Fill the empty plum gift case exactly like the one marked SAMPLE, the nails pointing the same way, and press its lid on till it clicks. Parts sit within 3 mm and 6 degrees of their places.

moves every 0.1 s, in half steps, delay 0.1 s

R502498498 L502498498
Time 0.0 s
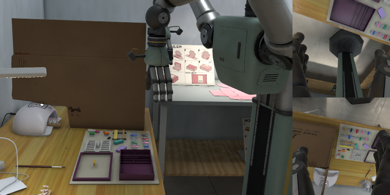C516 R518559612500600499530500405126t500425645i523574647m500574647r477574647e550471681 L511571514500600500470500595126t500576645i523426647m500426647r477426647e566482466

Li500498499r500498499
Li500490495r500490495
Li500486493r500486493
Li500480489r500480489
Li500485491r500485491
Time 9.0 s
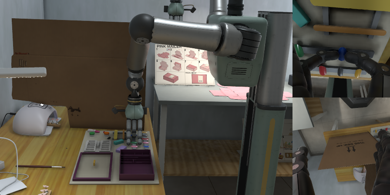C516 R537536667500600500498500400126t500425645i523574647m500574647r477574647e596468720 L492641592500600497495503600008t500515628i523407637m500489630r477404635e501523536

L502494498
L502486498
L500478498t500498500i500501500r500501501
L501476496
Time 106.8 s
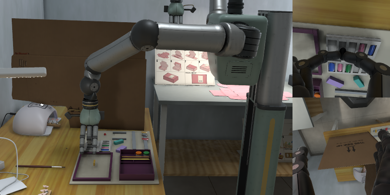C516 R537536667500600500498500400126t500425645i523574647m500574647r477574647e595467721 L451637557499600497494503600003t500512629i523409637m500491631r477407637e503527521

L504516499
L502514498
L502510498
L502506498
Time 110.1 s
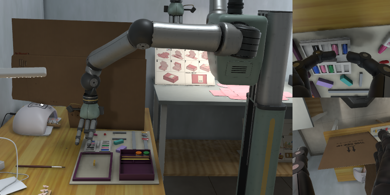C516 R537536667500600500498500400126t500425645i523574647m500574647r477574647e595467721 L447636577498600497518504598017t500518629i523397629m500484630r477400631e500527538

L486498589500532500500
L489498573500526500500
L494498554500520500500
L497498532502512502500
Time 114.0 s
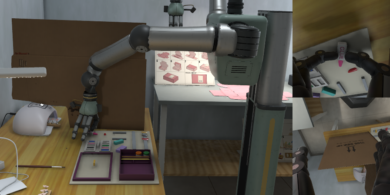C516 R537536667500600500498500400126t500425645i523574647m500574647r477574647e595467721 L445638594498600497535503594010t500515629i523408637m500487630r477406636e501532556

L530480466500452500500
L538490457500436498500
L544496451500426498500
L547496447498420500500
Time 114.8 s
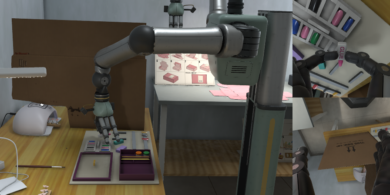C516 R537536667500600499498499400126t500425645i523574647m500574647r477574647e595467721 L463635575503600498435503576010t500515629i523408637m500487630r477406636e503533524

Re497502497 L547496445498416500500e519490433
L549494446498416498500e521500433
L549496446500416498500e529508429
Re494496501 L549496446500418500500e530494433
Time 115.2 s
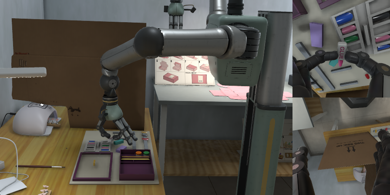C516 R537536667500600500498500400126t500425645i523574647m500574647r477574647e595468720 L473634563504600500403504522010t500515629i523408637m500487630r477406636e508532508

Re494500501 L549496446500418500500e533492438
Re496504499 L549496448500418500500e537504437
Re502498492 L549496448500416500500e542512434
L549498448500418498500e545510436
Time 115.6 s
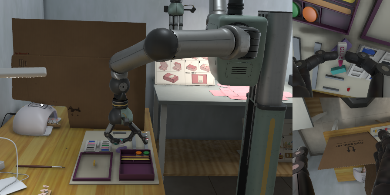C516 R537536667500600500498500400126t500425645i523574647m500574647r477574647e595468720 L484634552503600502408503461010t500515629i523408637m500487630r477406636e517532493

L549500448500418498500
L549500448498416500500
L549500448498416500500
L549498448500418500500
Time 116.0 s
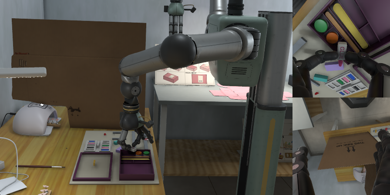C516 R537536667500600500498500400126t500425645i523574647m500574647r477574647e596468720 L494634540501600504448504415010t500515629i523408637m500487630r477406636e529535480

L546498451500422500500
L543500456498432500500
L535500465498444498500e539500472
L521498478500462500500e529496480
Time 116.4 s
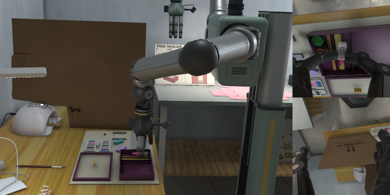C516 R537536667500600500498500400126t500425645i523574647m500574647r477574647e595468720 L503634531500600504497504400010t500515629i523408637m500487630r477406636e541536471

L510498490500480500500e512498492
hold
L502498500
hold
hold
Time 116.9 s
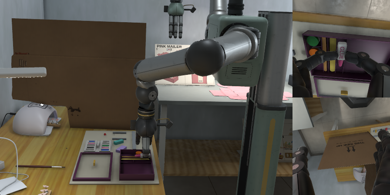C516 R537536667500600500498500400126t500425645i523574647m500574647r477574647e595468720 L504634529499600504506504400010t500515629i523408637m500487630r477406636e543536470

hold
L502498502
hold
L502498502
hold
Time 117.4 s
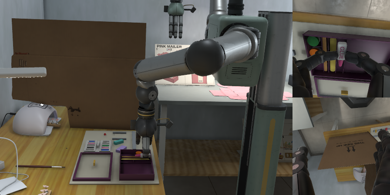C516 R537536667500600500498500400126t500425645i523574647m500574647r477574647e595468720 L504634529499600504506504400010t500515629i523408637m500487630r477406636e542535470

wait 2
L500510500497500505500
L500520502492502508500
L502522502494502507500
L502522500497500503500
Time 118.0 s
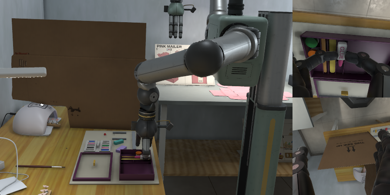C516 R537536667500600500498500400126t500425645i523574647m500574647r477574647e595468720 L504637530496600501505501400010t500515629i523408637m500487630r477406636e541537471

L502516498
L500508500
hold
hold
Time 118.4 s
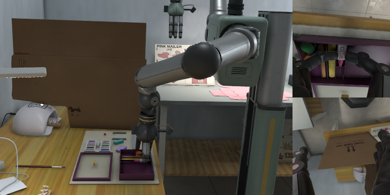C516 R537536667500600500498500400126t500425645i523574647m500574647r477574647e595468720 L504640530495600500506500400010t500515629i523408637m500487630r477406636e540538471

hold
Lm500501500r500499499
Lt500500501m500501500r500499500
Lt500501500m500499500
Lr500499499
Lt500502500m500498500
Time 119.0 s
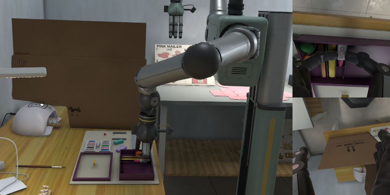C516 R537536667500600500498500400126t500425645i523574647m500574647r477574647e595468720 L504640530495600500506500400011t500516629i523408637m500487630r477406636e540538471

Lt500502500m500498500r500502501
hold
Li500496497r500497498
L502494500i500493495m500499500r500494496
L502488500i500492494r500492494
L502480500i500494495r500495495
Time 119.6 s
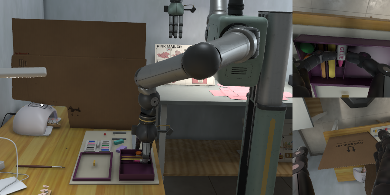C516 R537536667500600500498500400126t500425645i523574647m500574647r477574647e595468720 L504639529495600500506500400015t500517629i523404634m500485630r477402634e540538471

L502474500i500495496
L502476500r500497497
Lr500497498
Lr500498498
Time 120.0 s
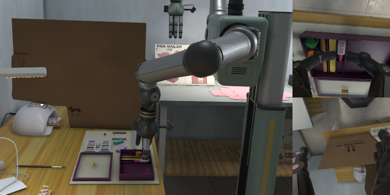C516 R537536667500600500498500400126t500425645i523574647m500574647r477574647e595468720 L504635530495600500506500400015t500517629i523398629m500484630r477401633e541536471

Lr500496496
Lr500498498
L502498511r500498498
L502498527
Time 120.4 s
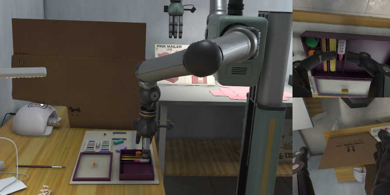C516 R537536667500600500498500400126t500425645i523574647m500574647r477574647e595468720 L504635530495600500506500400015t500517629i523398629m500484630r477398630e541536471

L503500552502500498500
L503500577e441500544
L504500591e426500563
L503500603500500498500e419496576
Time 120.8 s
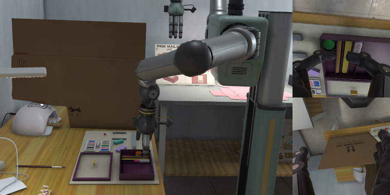C516 R537536667500600500498500400126t500425645i523574647m500574647r477574647e595468720 L504635543496600501506501400015t500517629i523398629m500484630r477398629e528537480

L504500608503500497500e421488587
L504500608e428492590
L505500606502500498500
L505500597502500498500
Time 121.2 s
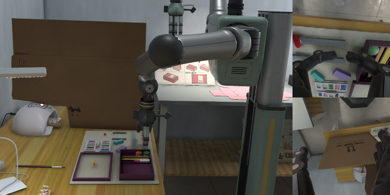C516 R537536667500600500498500400126t500425645i523574647m500574647r477574647e596468720 L504636566498600502506503400015t500517629i523398629m500484630r477398629e512536500

L504500581502500498500
L505500561502500498500
L504498538
hold
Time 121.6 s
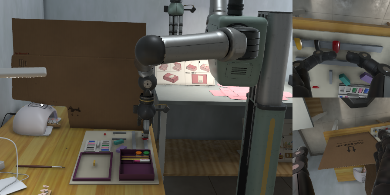C516 R537536667500600500498500400126t500425645i523574647m500574647r477574647e596468720 L505636583499600504506504400015t500517629i523398629m500484630r477398629e506538513

hold
hold
hold
hold
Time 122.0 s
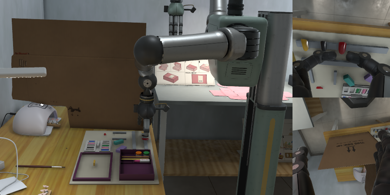C516 R537536667500600500498500400126t500425645i523574647m500574647r477574647e596468720 L505636583499600504506504400015t500517629i523398629m500484630r477398629e506538513

hold
L500500498
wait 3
L502508498
L502518498500498500500
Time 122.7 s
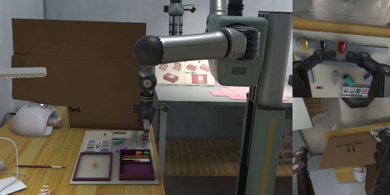C516 R537536667500600500498500400126t500425645i523574647m500574647r477574647e596468720 L505636583499600504506504400015t500517629i523398629m500484630r477398629e506539512

L502522500
L502520500
L502514498
L502508498
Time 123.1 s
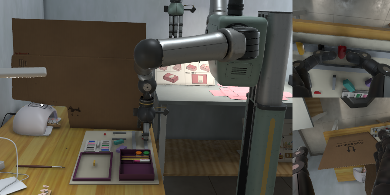C516 R537536667500600500498500400126t500425645i523574647m500574647r477574647e596468720 L505641583499600504507504400015t500517629i523398629m500484630r477398629e506542513

hold
L502502500
Lt500499501m500501501
Lt500496501m500504501
Lm500505500
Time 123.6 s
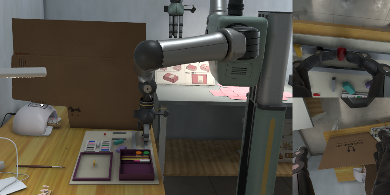C516 R537536667500600500498500400126t500425645i523574647m500574647r477574647e596468720 L505641583499600504507504400013t500516628i523398629m500485631r477398629e506542513

Lt500496501m500505500
Lt500497501m500505500
Lt500501500m500502499r500500501
Lt500500499i500504504m500503498r500504503
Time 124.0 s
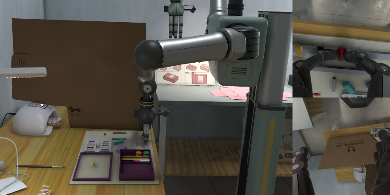C516 R537536667500600500498500400126t500425645i523574647m500574647r477574647e596468720 L505641583499600504507504400008t500514629i523398629m500488631r477397629e506542513

Li500505505r500506505
Li500506505r500505504
Li500503503r500501501
hold
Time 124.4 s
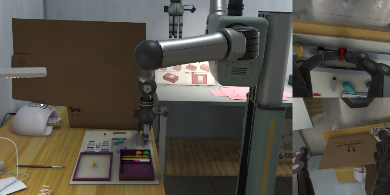C516 R537536667500600500498500400126t500425645i523574647m500574647r477574647e596468720 L505641583499600504507504400008t500514628i523403634m500489630r477406637e506542513

L502500498i500503502
L502492498
L502484498e498482498
L502478498t500499500i500503502
